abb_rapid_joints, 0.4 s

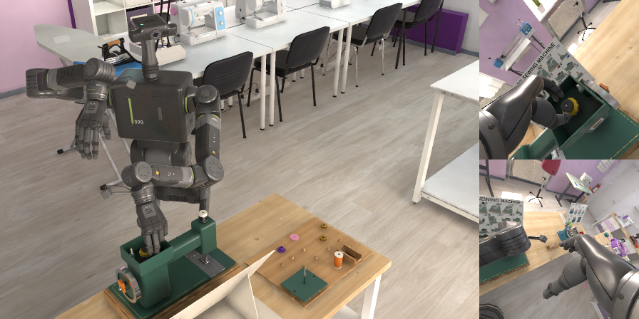R joints 119 13 -83 79 -99 94 -114, 504 6 537, 0 0 -100, 100 0 0, 96, tips 15 -12 123, 21 106 124, 4 106 125, -13 107 122, -28 104 102. L joints 63 12 -40 73 9 -103 61, 627 174 271, 0 0 -100, -80 -60 0, 34, tips 17 -20 125, 24 -71 126, 7 -68 125, -10 -40 66, -22 -39 59. Torso joints 373. Base. Camera 1711 641 1280, -84 -15 -52, -17 99 -1
T_ROB_R: MoveAbsJ [119.2,12.5,-82.9,79.1,-98.7,93.6,-114.1], vmax, fine, tool0;
T_ROB_R: g_MoveTo 96.0;
T_ROB_R: Set_thumb [15.0,-12.1,123.1];
T_ROB_R: Set_index [21.1,105.6,124.2];
T_ROB_R: Set_middle [4.0,106.3,125.3];
T_ROB_R: Set_ring [-12.5,106.7,121.6];
T_ROB_R: Set_little [-28.1,104.4,102.2];
T_ROB_L: MoveAbsJ [62.5,12.0,-39.7,73.3,9.5,-102.9,61.2], vmax, fine, tool0;
T_ROB_L: g_MoveTo 34.3;
T_ROB_L: Set_thumb [17.3,-20.2,125.0];
T_ROB_L: Set_index [23.7,-70.6,125.5];
T_ROB_L: Set_middle [6.8,-68.4,124.5];
T_ROB_L: Set_ring [-9.8,-39.8,66.3];
T_ROB_L: Set_little [-21.7,-39.2,59.3];
Set_torso [373.2];
Set_base [0.0,0.0,0.0];

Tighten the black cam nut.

T_ROB_R: MoveAbsJ [119.1,12.4,-82.9,78.9,-98.7,93.6,-114.2], vmax, fine, tool0;
T_ROB_R: Set_thumb [14.9,-12.0,123.1];
T_ROB_L: MoveAbsJ [64.4,6.9,-40.1,67.2,4.7,-107.0,69.5], vmax, fine, tool0;
T_ROB_L: g_MoveTo 32.9;
T_ROB_L: Set_thumb [15.1,-23.0,124.5];
T_ROB_L: Set_index [23.6,-71.0,125.5];
T_ROB_L: Set_middle [6.1,-70.6,125.0];
T_ROB_L: Set_ring [-9.8,-39.8,66.4];
T_ROB_L: Set_little [-21.4,-39.2,58.9];
Set_base [-0.2,0.5,0.1];
